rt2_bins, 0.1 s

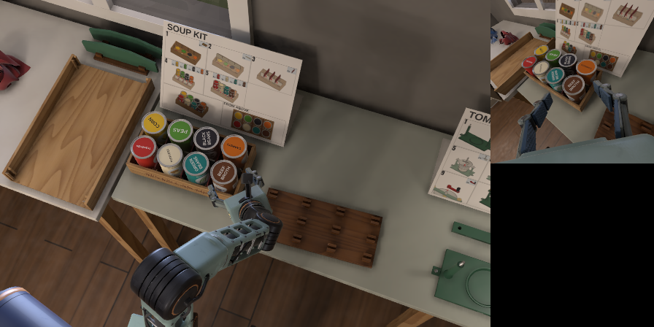R 482 10 193, 57 49 -66, 65 -76 0, 97. Camera -12 -242 1575, 37 15 -92, 26 -96 -6

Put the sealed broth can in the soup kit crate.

0 127 127 129 128 128 128 76
